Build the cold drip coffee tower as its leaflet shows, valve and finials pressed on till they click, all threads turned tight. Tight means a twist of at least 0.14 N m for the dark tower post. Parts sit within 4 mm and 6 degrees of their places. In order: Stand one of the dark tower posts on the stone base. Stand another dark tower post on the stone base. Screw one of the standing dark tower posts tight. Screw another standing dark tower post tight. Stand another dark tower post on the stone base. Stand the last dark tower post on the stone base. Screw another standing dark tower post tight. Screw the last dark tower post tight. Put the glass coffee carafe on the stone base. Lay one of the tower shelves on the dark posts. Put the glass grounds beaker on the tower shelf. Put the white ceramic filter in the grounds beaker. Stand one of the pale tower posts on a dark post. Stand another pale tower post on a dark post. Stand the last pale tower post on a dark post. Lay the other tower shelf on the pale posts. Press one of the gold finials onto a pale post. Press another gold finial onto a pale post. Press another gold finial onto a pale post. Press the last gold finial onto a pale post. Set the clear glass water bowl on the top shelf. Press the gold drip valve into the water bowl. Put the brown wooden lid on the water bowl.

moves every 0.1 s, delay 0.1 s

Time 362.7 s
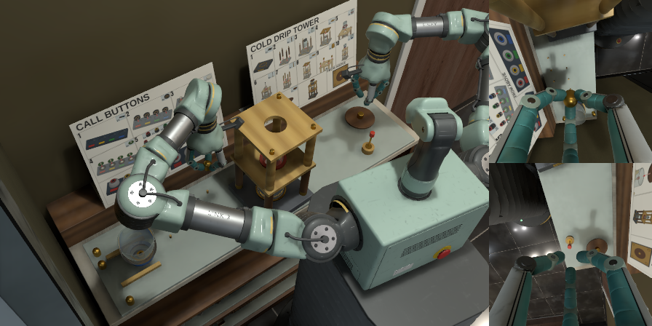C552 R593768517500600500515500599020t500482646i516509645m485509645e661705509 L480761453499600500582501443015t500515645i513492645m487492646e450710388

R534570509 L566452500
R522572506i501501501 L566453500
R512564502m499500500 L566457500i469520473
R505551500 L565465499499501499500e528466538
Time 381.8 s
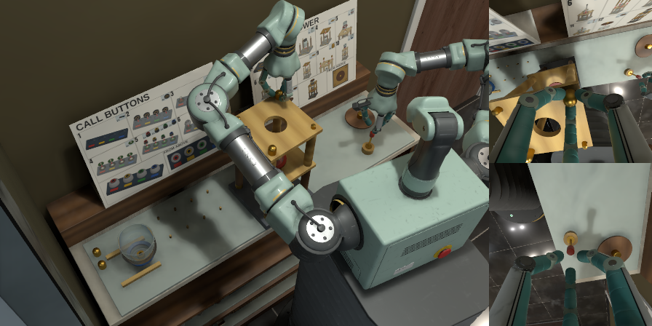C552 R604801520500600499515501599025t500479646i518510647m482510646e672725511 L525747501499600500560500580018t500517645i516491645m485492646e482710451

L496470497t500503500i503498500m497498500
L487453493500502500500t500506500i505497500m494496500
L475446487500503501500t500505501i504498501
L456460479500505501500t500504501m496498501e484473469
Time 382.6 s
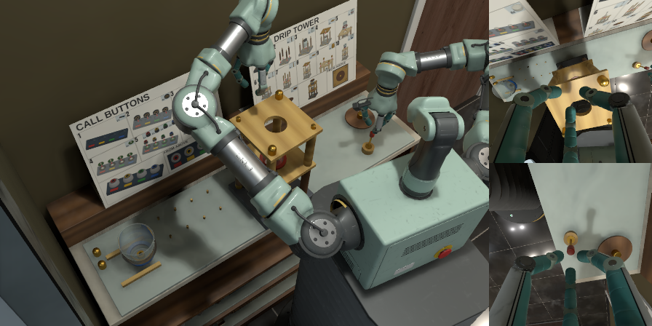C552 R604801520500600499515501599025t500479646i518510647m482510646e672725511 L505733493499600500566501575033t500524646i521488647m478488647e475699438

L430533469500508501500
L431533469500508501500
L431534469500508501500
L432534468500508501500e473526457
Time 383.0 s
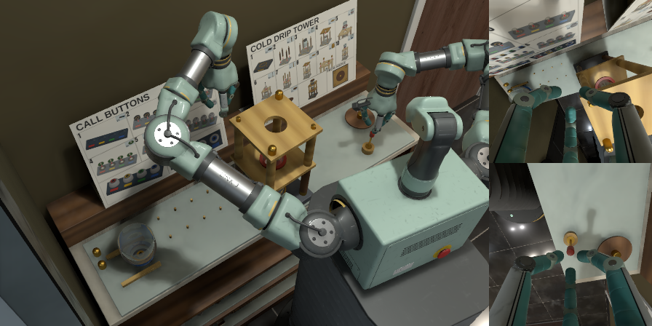C552 R604801520500600499515501599025t500479646i518510647m482510646e672725511 L483744484498600500572501569033t500524646i521488647m478488647e461705423

L432534467500508501500e476527457
L433534465499508501500
L434534463499508501500
L436533460499508501500
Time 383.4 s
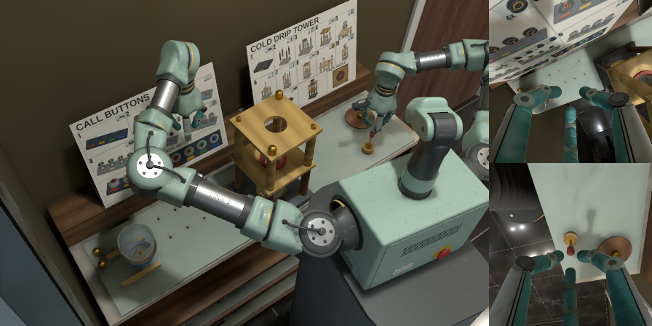C552 R604801520500600499515501599025t500479646i518510647m482510646e672725511 L461755474498600500578502562033t500524646i521488647m478488647e453714408

L437533458500508501500
L439534455500508501500
L440534454500508501500
L441534453500508501500
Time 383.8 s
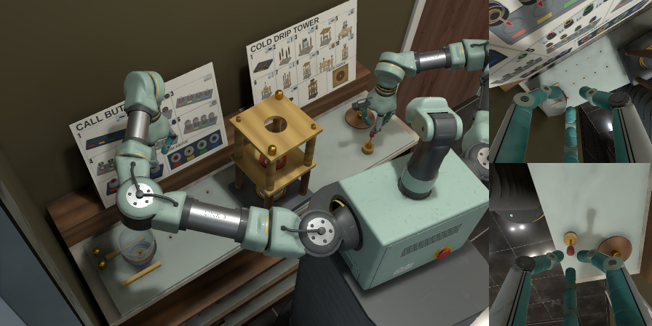C552 R604801520500600499515501599025t500479646i518510647m482510646e672725511 L440766461497600500584502555033t500524646i521488647m478488647e448720393

L441533453500508501500
L442533453500508501500
L442533452499508501500
L443535453499508501500
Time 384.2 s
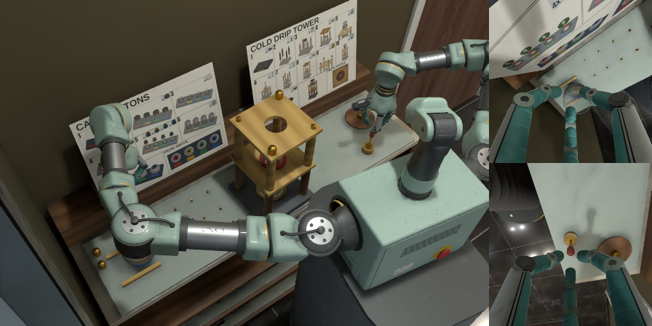C552 R604801520500600499515500599025t500479646i518510647m482510646e672725511 L421778446497600500588503547033t500524646i521488647m478488647e447726381

L444538454499508501500
L449546458500507502500
L455554463500506502500
L466563471500505502500
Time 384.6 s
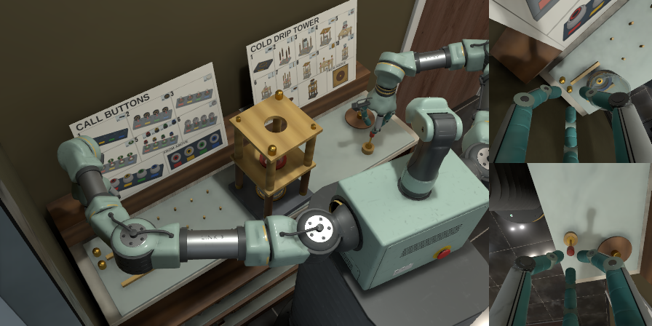C552 R604801520500600499515500599025t500479646i518510647m482510646e672725511 L403791432497600500592503539033t500524646i521488647m478488647e447732375

L476567479
L487561488500502501500
L494550494
L499531498
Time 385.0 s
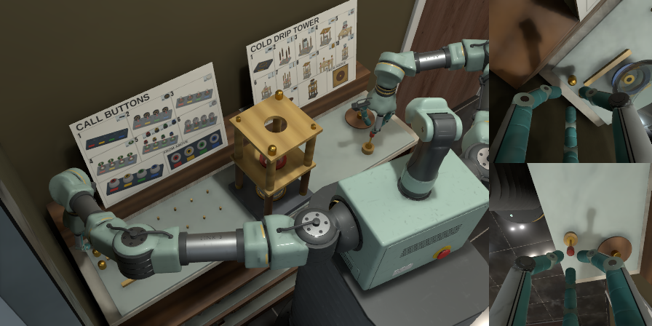C552 R604801520500600499515500599025t500479646i518510647m482510646e672725511 L395812426496600499593504536033t500524646i521488647m478488647e446738376

hold
hold
hold
L501498499
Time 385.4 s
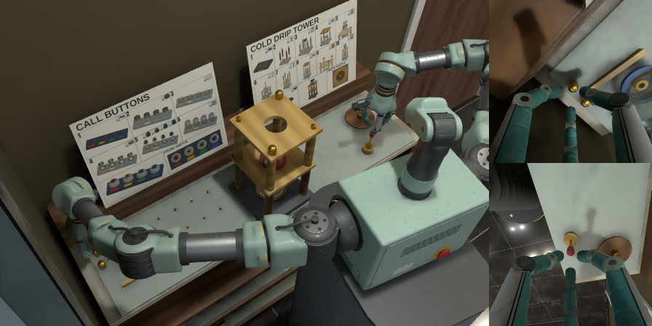C552 R604801520500600499515500599025t500479646i518510647m482510646e672725511 L394818426495600500593504536033t500524646i521488647m478488647e446741378

hold
L501504499
L502514499
L503523500
L503527500
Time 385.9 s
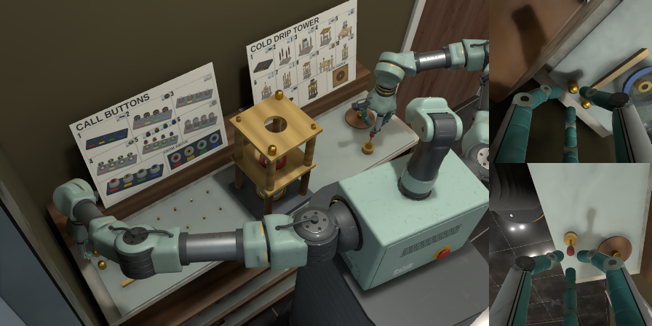C552 R604801520500600499515500599025t500479646i518510647m482510646e672725511 L394821425495600500593504536033t500524646i521488647m478488647e446742378

L502523500
L502514499
hold
hold
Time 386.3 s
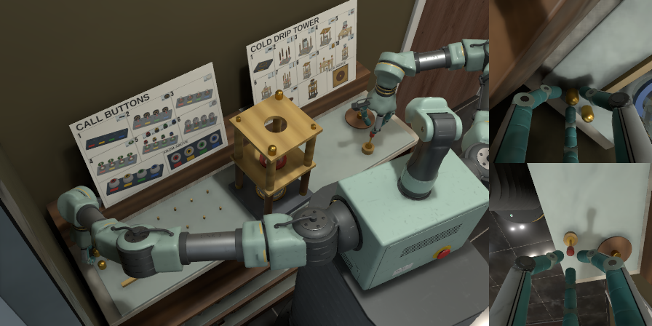C552 R604801520500600499515501599025t500479646i518510647m482510646e672725511 L395828425495600499593504536033t500524646i521488647m478488647e446745380

hold
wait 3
L503497500
hold
L503497500
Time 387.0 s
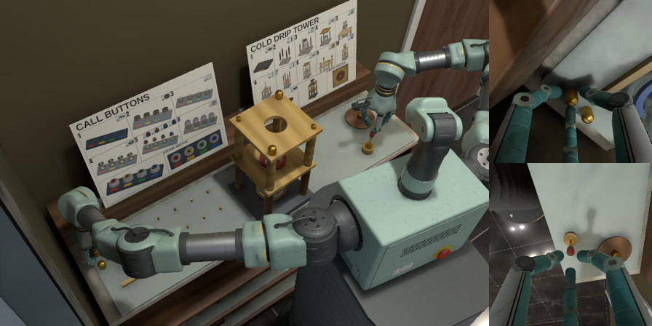C552 R604801520500600499515500599025t500479646i518510647m482510646e672725511 L395828426495600500593504536033t500524646i521488647m478488647e447746380

hold
L502498500
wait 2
Lt500494500i495503500m505503500
Lt500488500i490506500m511506500
Lt500488500i490506500m511506500
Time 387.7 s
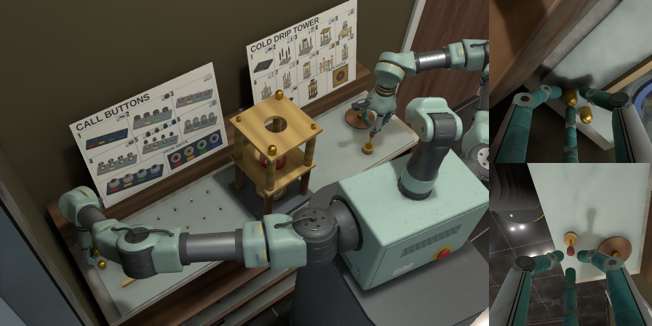C552 R604801520500600499515500599025t500479646i518510647m482510646e672725511 L395828426495600500593504536031t500523647i521488647m479488647e447745380

Lt500496498i494503497m506503497
Lt500489493i485509490m516510489
Lt500480487i474515480m526516479
Lt500476485i471516477m530517476
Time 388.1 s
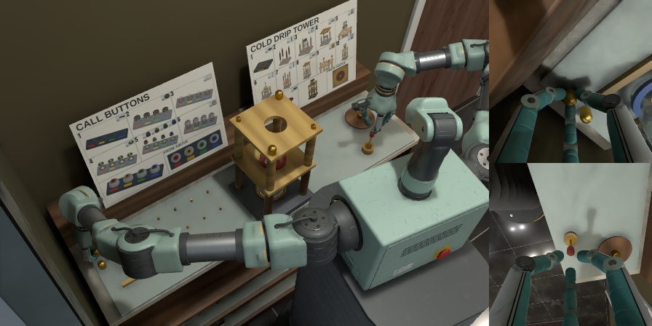C552 R604801520500600499515500599025t500479646i518510647m482510646e672725511 L395828426495600500593504536017t500516646i514492646m485491646e447745380

Lt500476485i470516477m530518476
L502489499t500476485i470516477m530518476
L502475499t500481489i476513483m525515482
L502455499t500482490i477512485m523514484
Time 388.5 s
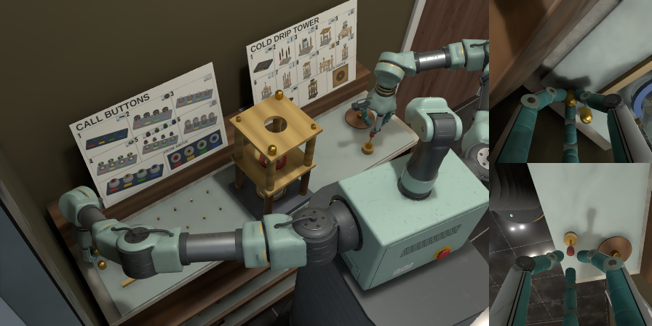C552 R604801520500600499515500599025t500479646i518510647m482510646e672725511 L395828426495600500593504536015t500515645i514493645m486492645e447745380

L502437500
L509426504
L521424510t500481489i475513483m525516482
L537430519t500478486i472515479m528517478
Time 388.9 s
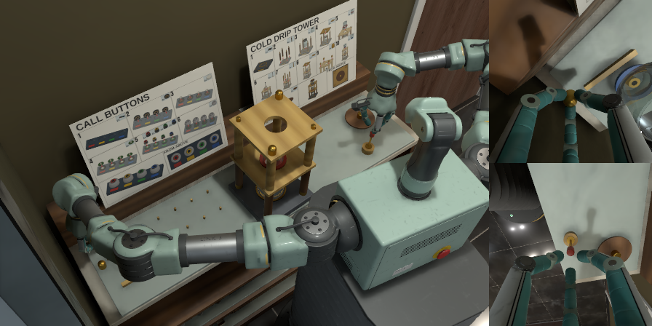C552 R604801520500600499515500599025t500479646i518510647m482510646e672725511 L396811426495600500593505536015t500515645i514492645m486492646e446739375

L551440526t500475485i469517476m531519475
L560448532t500474483i468517474m532520473
L565453534
L566455534
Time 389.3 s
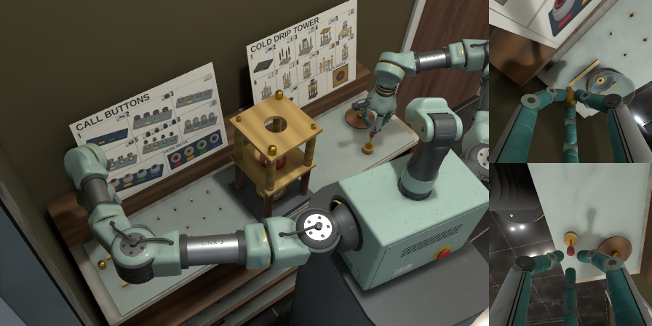C552 R604801520500600499515500599025t500479646i518510647m482510646e672725511 L409791433495600500593505536015t500515645i513493645m486492645e447734372

L567455534e499482521
L567455534e500477525
L567455534e501475531
L567455534e502474537
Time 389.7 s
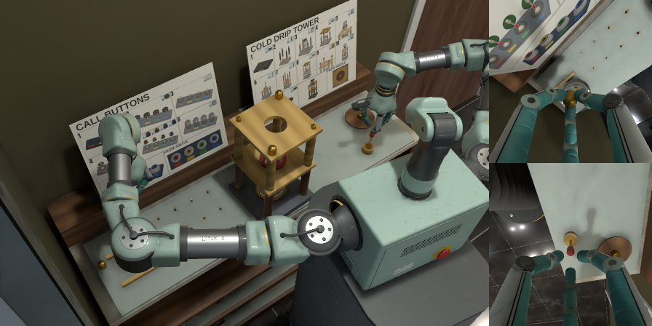C552 R604801520500600499515500599025t500479646i518510647m482510646e672725511 L430777444495600500593505536015t500515645i513492645m486492645e447728376

L566455534e503476540
L566454535
L566455534
L567455534
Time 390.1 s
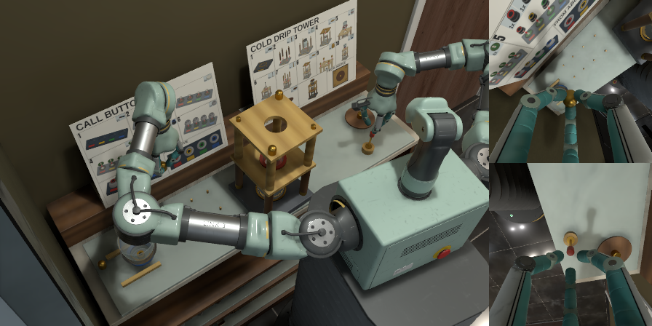C552 R604801520500600499515500599025t500479646i518510647m482510646e672725511 L451763456495600500593505536015t500515645i513492645m486492645e448720387

L567455534
L567455534
L566456534
L566458534
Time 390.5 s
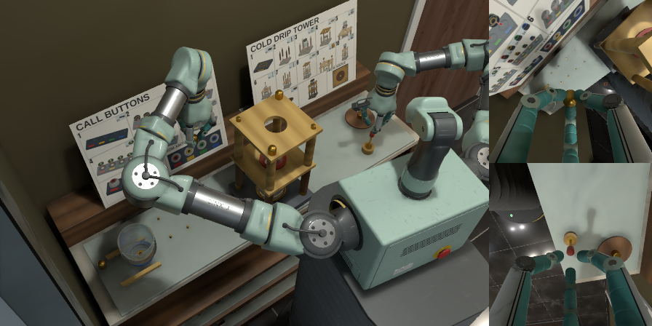C552 R604801520500600499515500599025t500479646i518510647m482510646e672725511 L472749467495600500593505536015t500515645i513492645m486492645e452710403

L566463534
L557478529
L541501520
L524515511
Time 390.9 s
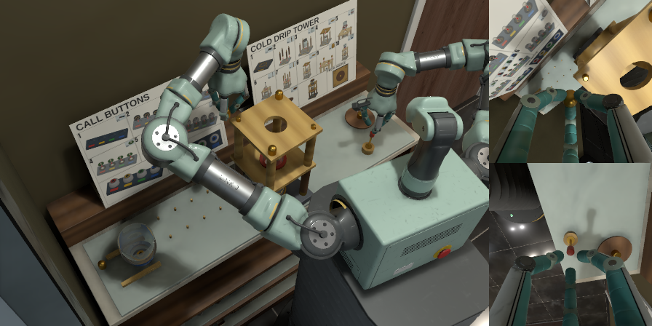C552 R604801520500600499515501599025t500479646i518510647m482510646e672725511 L492738478495600499593505536015t500515645i513492645m486492645e462701420

L510515504
hold
hold
hold
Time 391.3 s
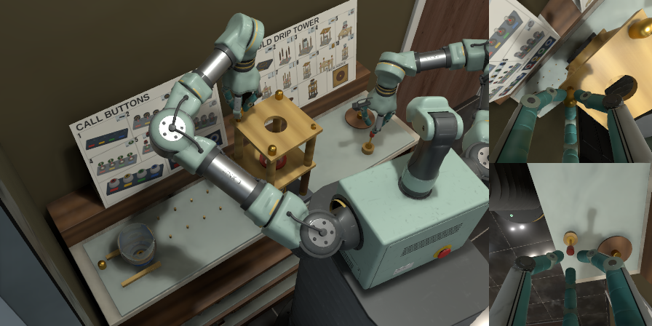C552 R604801520500600499515501599025t500479646i518510647m482510646e672725511 L498742481495600499593505536015t500515645i513492645m486492645e463703425

hold
hold
hold
L499500498
hold
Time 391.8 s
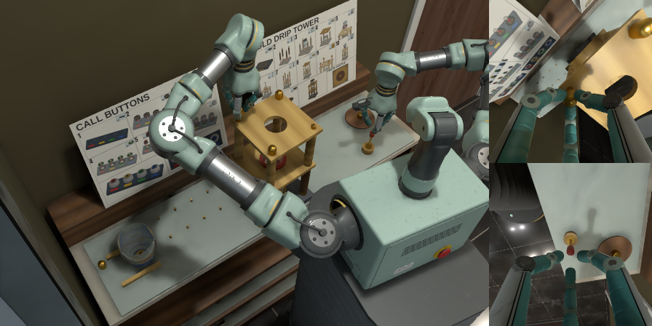C552 R604801520500600499515501599025t500479646i518510647m482510646e672725511 L498742481495600500593505536015t500515645i513492645m486492645e463703425

L499500498
hold
Lt500475484m532521472
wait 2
L500502498
L499505497
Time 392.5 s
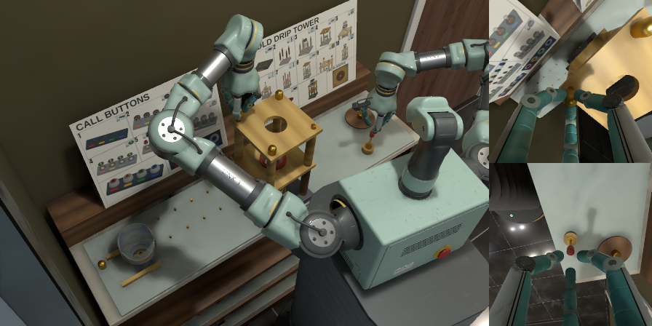C552 R604801520500600499515501599025t500479646i518510647m482510646e672725511 L498742481495600500593505536015t500515645i513492645m486492645e463704425

L499509498
L499511498
L500513499e497514504
L501514498
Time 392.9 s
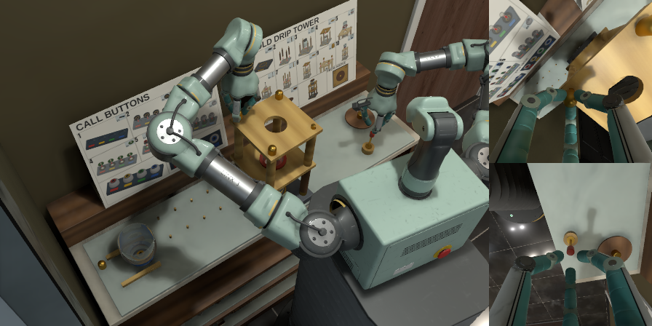C552 R604801520500600499515501599025t500479646i518510647m482510646e672725511 L497745481495600500593505536015t500515645i513492645m486492645e462705425

L501514498
L500512499
L500512499
hold
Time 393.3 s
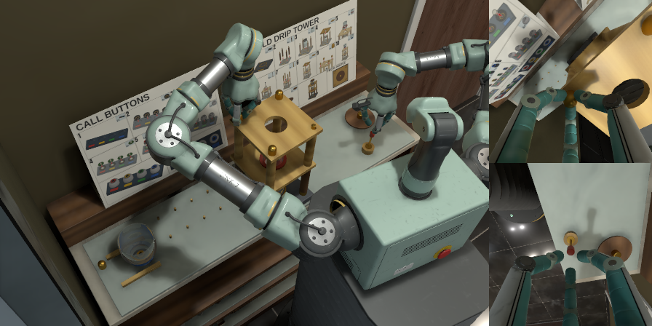C552 R604801520500600499515501599025t500479646i518510647m482510646e672725511 L498748481495600500593504536015t500514645i513492645m486492645e461709425

L499511499i469518474m533519473
hold
hold
hold
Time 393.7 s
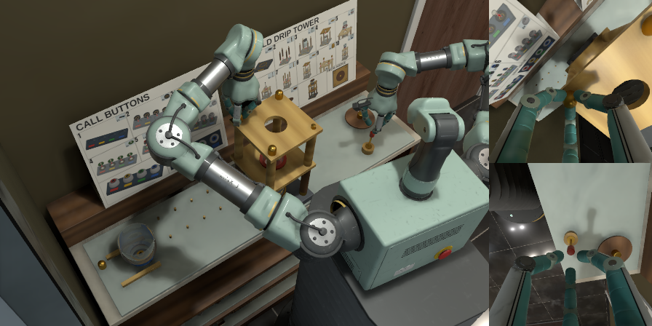C552 R604801520500600499515501599025t500479646i518510647m482510646e672725511 L498748481495600501593504536014t500514644i513492644m486491645e461709425

L499506498
L500502498
L500498499
L501494499
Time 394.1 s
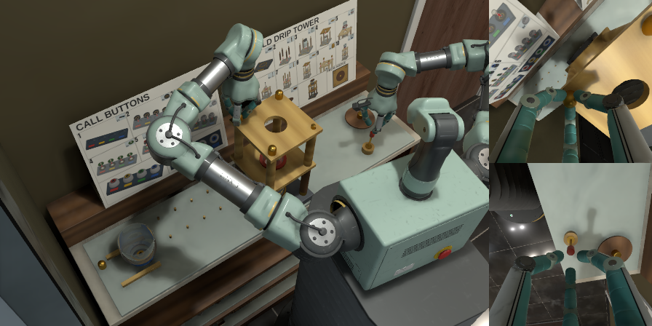C552 R604802520500600499515501599025t500479646i518510647m482510646e672726511 L498748481495600500593504536015t500514644i513492644m486491645e461709425

hold
Lt500477486i471517477m530518476
L501495498t500476485i470517476m531518475
Lt500475484i468518474m532519473
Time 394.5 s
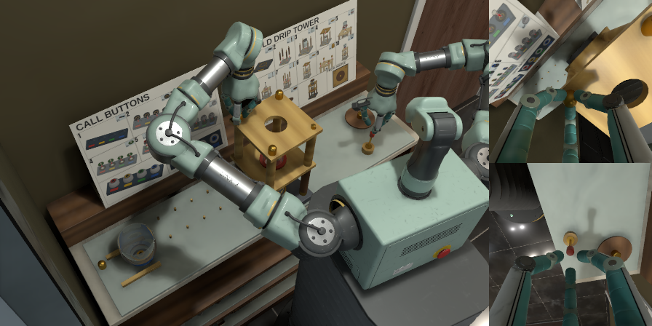C552 R604801520500600499515501599025t500479646i518510647m482510646e672725511 L498747481495600499593505536015t500515645i514493645m486492645e462708426

hold
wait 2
L501500499
L501502499
hold
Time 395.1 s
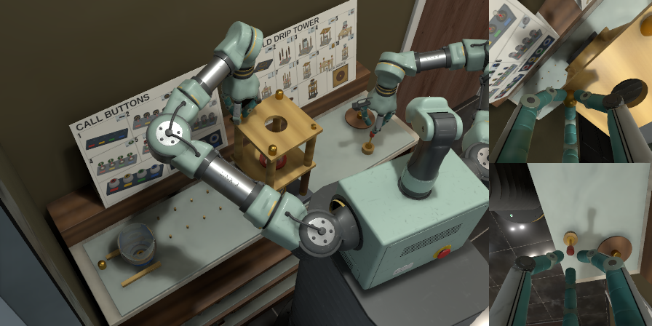C552 R604801520500600499515501599025t500479646i518510647m482510646e672725511 L498747481495600500593505536015t500514645i514493645m486492645e462707426

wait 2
Lt500480488i473515481m527516480
Lt500483491i477513485m523514484
L500500498t500487493i482510489m518511489
Lt500495498i493504497m507504497
Lt500501500i500499500m500499500
Lt500502500i501499500m499499500
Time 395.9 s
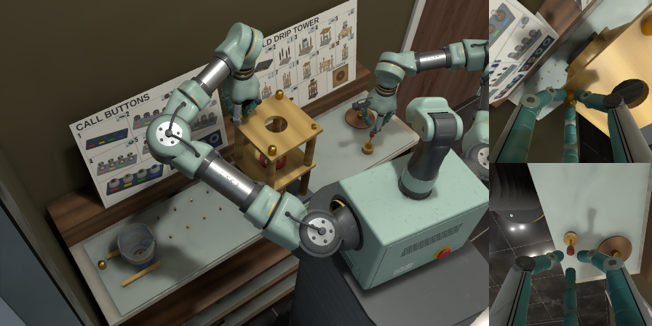C552 R604801520500600499515501599025t500479646i518510647m482510646e672725511 L498747481495600500593505536017t500516645i514492645m485491646e462708426

L500498499t500503500i502499500m498499500
L500485499t500504500i503499500m497499500
L499469498t500505500i505497500m495498500
L490456492500502500500t500505501i505497501
L479456483500504500500t500504501
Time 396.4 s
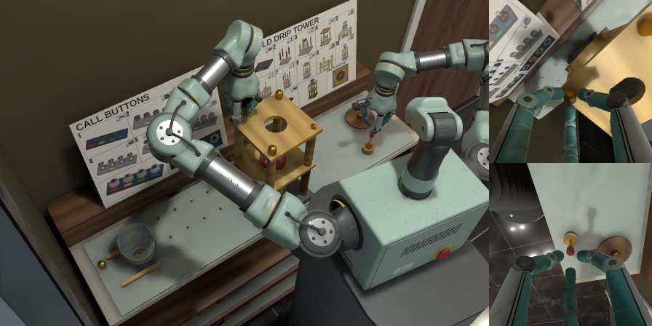C552 R604801520500600499515501599025t500479646i518510647m482510646e672725511 L498744481495600500593505536025t500521645i518490645m482489646e462705425

L463480473500506500500
L451508465500508500500
L442532460499509500500
L439542458499510500500e470535448
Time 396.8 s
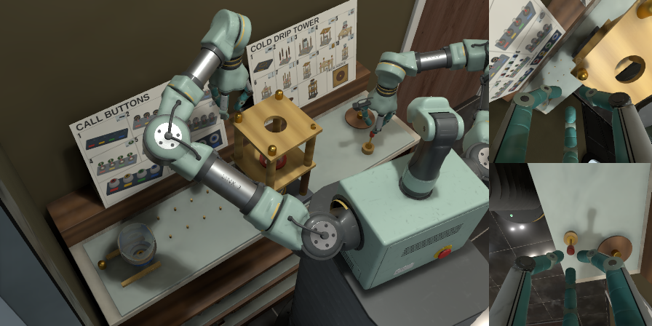C552 R604801520500600499515501599025t500479646i518510647m482510646e672725511 L489736474495600500595505531033t500524646i521488646m479488646e460700415

L439546458499510500500
L441546458499510500500
L441546458499510500500t500501500
L442545458499510500500
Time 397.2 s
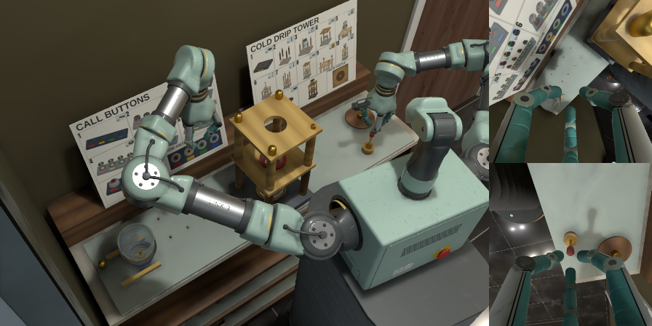C552 R604801520500600499515501599025t500479646i518510647m482510646e672725511 L469750462496600499598504520033t500524646i521488646m479488646e451711397

L441545458499510500500
L441545458499510500500
L440545459499510500500
L441546459499510500500
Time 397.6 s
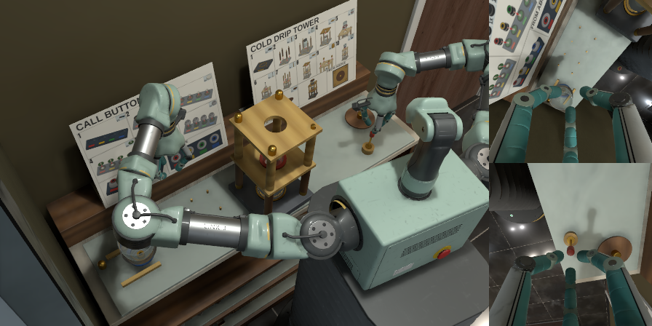C552 R604801520500600499515501599025t500479646i518510647m482510646e672725511 L450765449496600499600504509033t500525646i521488646m479488646e448721380

L441546458499510500500
L441545458499510500500
L441545458499510501500
L441545458499510501500
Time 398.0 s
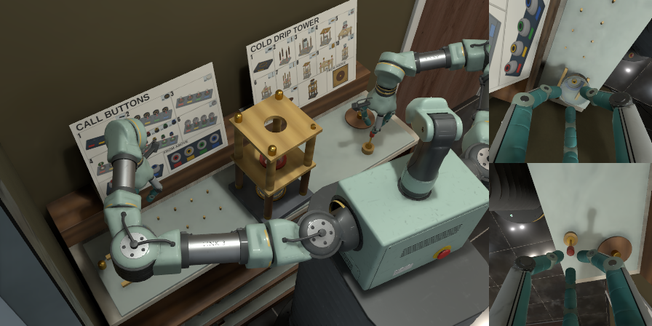C552 R604801520500600499515501599025t500479646i518510647m482510646e672725511 L430780436497600498600503498033t500525646i521488646m479488646e448730368

L441546458499510501500
L443547460500510500500
L450553465500508501500
L461559472500506501500
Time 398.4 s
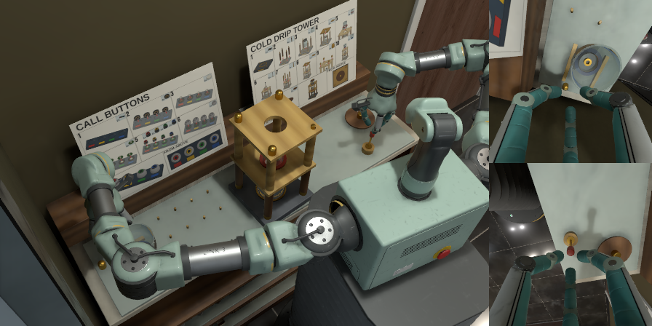C552 R604801520500600499515500599025t500479646i518510647m482510646e672725511 L411795423497600498599503486033t500525646i521488646m479488646e448734363

L476557482500504501500
L488549491
L497532497
hold
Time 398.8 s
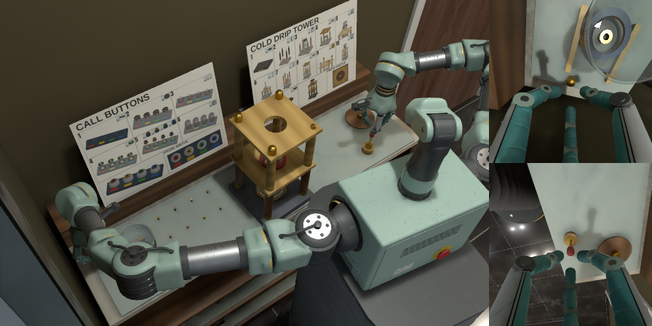C552 R604801520500600499515500599025t500479646i518510647m482510646e672725511 L400814416497600498598502481033t500525646i522488646m479488646e448738366

hold
hold
hold
hold
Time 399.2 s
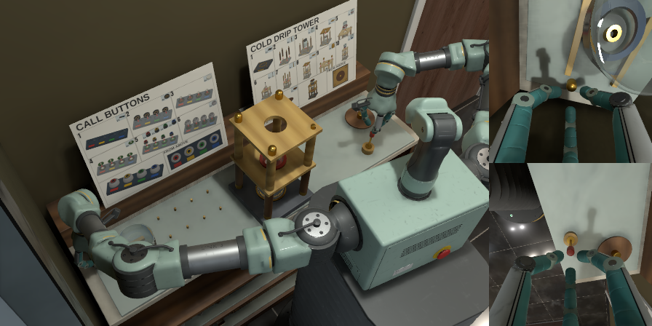C552 R604801520500600499515500599025t500479646i518510647m482510646e672725511 L400818416497600498598503481033t500525646i522488646m479488646e448739366

hold
L502497500
L503497500
hold
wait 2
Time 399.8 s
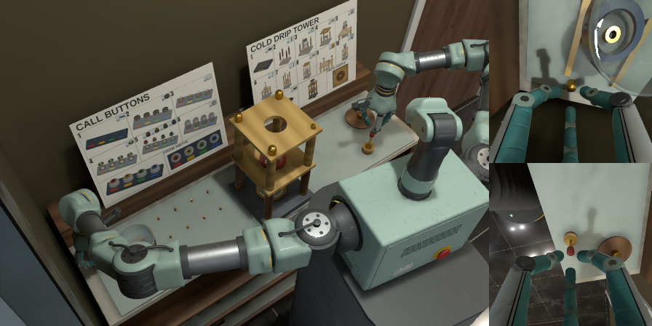C552 R604801520500600499515500599025t500479646i518510647m482510646e672725511 L401818416497600498598503480033t500525646i522488646m479488646e448739366

L501508499t500497500i498501500m501501500
L501518499t500495499i493503498m506503498
L501526499t500498500i498501500m501501500
L501527500t500495498i493504497m507504497
L501519500t500501501i502499501m498499502
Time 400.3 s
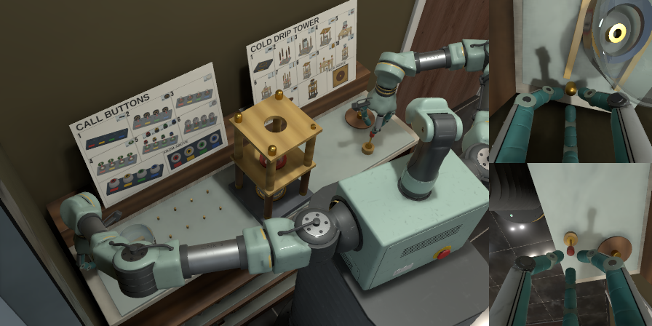C552 R604801520500600499515500599025t500479646i518510647m482510646e672725511 L401823416497600498598503481026t500522646i518490646m482490645e448740367

hold
Lm497498502
hold
hold
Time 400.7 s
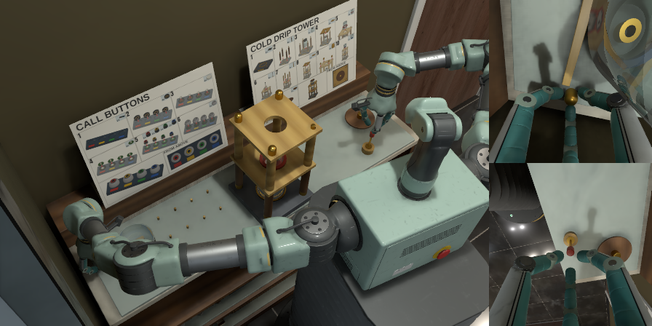C552 R604801520500600499515500599025t500479646i518510647m482510646e672725511 L400828416497600498598503481028t500522647i519489646m481489647e447742369

Lt500491500i493504500m508504500
Lt500496498i496502498m504503498
Lt500487494i484509492m517510491
Lt500479488i474515482m526516481
Lt500476486i471517479m530517478
